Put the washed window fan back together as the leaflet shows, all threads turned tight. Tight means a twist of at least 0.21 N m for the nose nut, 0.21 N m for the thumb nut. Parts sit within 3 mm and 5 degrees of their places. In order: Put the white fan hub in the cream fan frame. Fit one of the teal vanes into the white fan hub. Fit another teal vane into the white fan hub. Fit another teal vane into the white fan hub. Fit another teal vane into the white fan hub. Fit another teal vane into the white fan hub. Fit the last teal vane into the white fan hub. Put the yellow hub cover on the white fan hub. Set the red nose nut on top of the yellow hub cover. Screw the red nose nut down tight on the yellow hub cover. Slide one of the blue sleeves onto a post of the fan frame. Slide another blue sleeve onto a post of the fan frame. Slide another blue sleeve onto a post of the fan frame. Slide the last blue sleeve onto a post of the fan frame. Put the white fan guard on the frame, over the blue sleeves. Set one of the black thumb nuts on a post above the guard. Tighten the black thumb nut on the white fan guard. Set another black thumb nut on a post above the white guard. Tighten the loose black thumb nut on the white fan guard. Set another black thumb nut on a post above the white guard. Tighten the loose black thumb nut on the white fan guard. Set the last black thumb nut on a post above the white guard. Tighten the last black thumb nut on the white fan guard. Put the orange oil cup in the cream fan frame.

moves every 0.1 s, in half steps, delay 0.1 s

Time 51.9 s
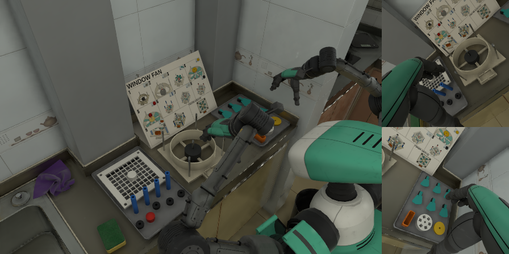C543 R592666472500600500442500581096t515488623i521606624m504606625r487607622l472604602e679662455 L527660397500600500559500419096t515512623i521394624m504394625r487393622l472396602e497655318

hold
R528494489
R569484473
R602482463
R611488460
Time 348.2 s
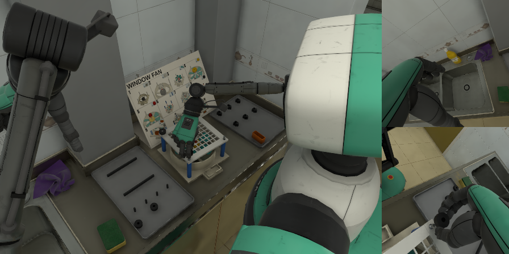C543 R500697425499600500463499407020t515530624i524566625m506564625r490543556l478542551e586634434 L443583334500600501587500451096t515512623i521394624m504394625r487393622l472396602e455591259

hold
hold
R503502503
R504508507
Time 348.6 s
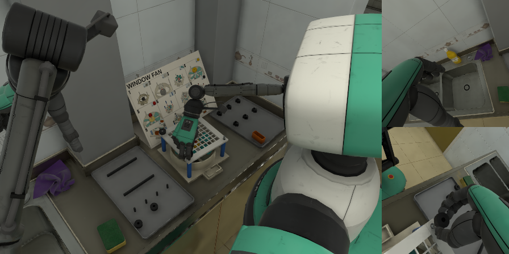C543 R500697426499600500463500407020t515530624i524566625m506564625r490543556l478542551e586634434 L443583334500600501587500451096t515512623i521394624m504394625r487393622l472396602e455591259

R504510507
R501510504
R500512500
R499512498
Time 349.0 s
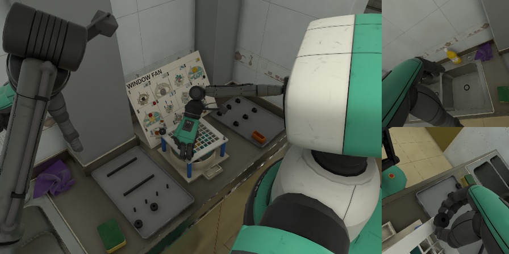C543 R501700427499600500462499407020t515530624i524566625m506564625r490543556l478542551e586635434 L443583334500600501587500451096t515512623i521394624m504394625r487393622l472396602e455591259

hold
hold
hold
R500506500t501512496i498492498m501495498
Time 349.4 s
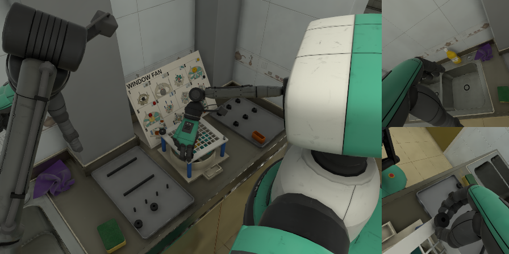C543 R500701426499600500462499407020t515530624i524566625m506564625r490543556l478542551e586635433 L443583334500600501587500451096t515512623i521394624m504394625r487393622l472396602e455591259

R501510498t501513496
R501508498t501514496i498491498m500494498
R501504498502508499500t501512497i499492498m500495499
R501502498500546500500t502513496i499492498m500494498
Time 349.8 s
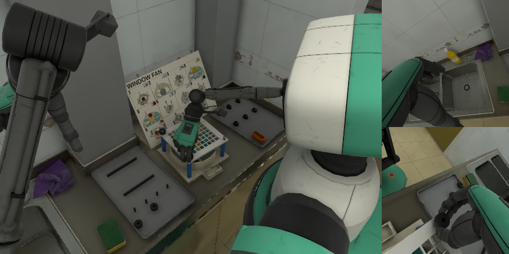C543 R500702426499600500460500408020t513529624i523565625m506564625r490543556l478542551e586635433 L443583334500600501587500451096t515512623i521394624m504394625r487393622l472396602e455591259

R503500497500586500500t503514496
R503500497498598499500e571458508
R501500498498592501500t504515496
R501500498498586501500
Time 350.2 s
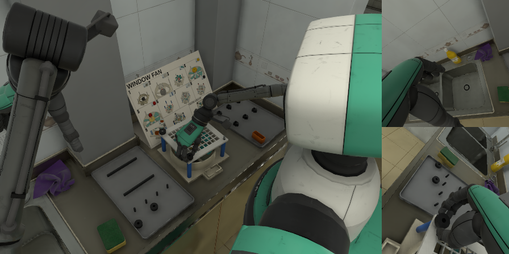C543 R501703426500600501414501450019t512529624i524565625m507564625r490543556l478542551e599628434 L444583334500600501587500451096t515512623i521394624m504394625r487393622l472396602e455591259

R501498496498582501500e536482495
R500498494498578501500e532516482
R500498492498582501500t505515496e532558461
R498498494498596501500e527596438
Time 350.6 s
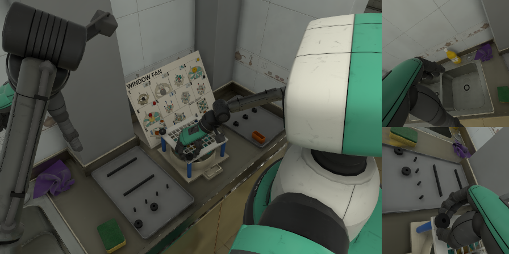C543 R501703426501600500400501506020t511529624i523564625m507564625r490543556l478542551e606631431 L443583334500600501587500451096t515512623i521394624m504394625r487393622l472396602e455591259

R499498498500608500500t507515496
R500498500500614500500
R499498502500614500500
R499498502502614499500
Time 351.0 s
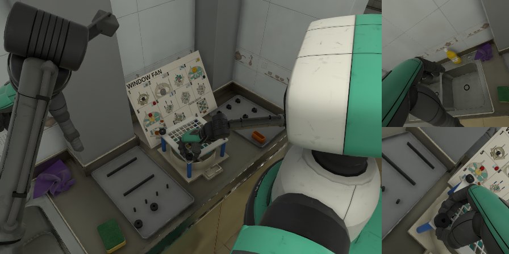C543 R501703426500600499434501575020t514529624i524565625m507563625r490543556l478542551e603653414 L444582334500600501587500451096t515512623i521394624m504394625r487393622l472396602e455591259

R499498502502616499500
R497498503500616500500
R497498503499594498500e408540444
R497498503501550498500
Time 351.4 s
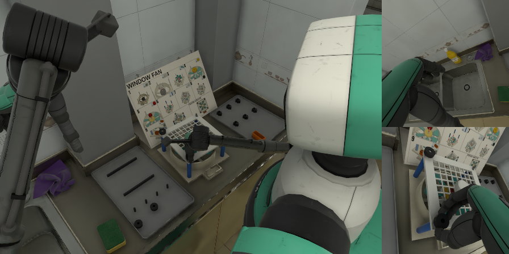C543 R501703425499600499500501600020t515528624i523564625m507562624r490543556l478542551e590666401 L444582334500600501587500451096t515512623i521394624m504394625r487393622l472396602e455591259

hold
hold
hold
R497498503500502500500t502509498i499496499m500498499
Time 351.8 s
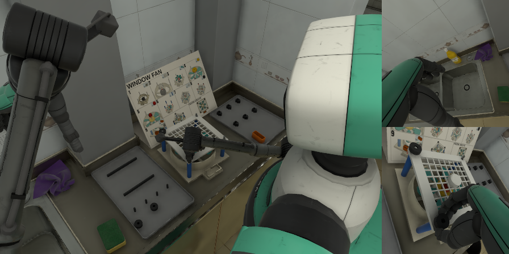C543 R501703425500600500512500599020t514528624i523564625m507562624r490543556l478542551e583668398 L444582334500600501587500451096t515512623i521394624m504394625r487393622l472396602e455591259

R496496501t500501500i500499500m500499500
Rt500499500i500501500m500501500
R496496501500494500500t500499500i500502500m500501500
R496498501501456502500t501499500i500503500m500502500
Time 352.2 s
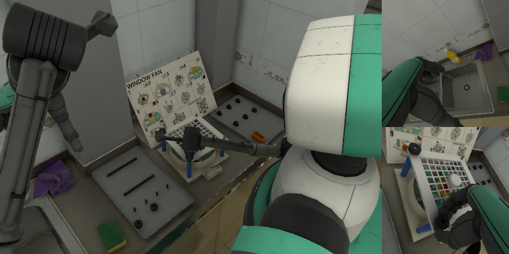C543 R501702425500600500513500599023t513526625i523565625m506564625r490543556l478542551e583668398 L443583334500600501587500451096t515512623i521394624m504394625r487393622l472396602e455591259

R498498501502412501500t501498500i500503500m500503500
R502498499502390501500t501498500e598440575
R501498498500386500500
R501498496500386500500m500501500r500500501l500500501
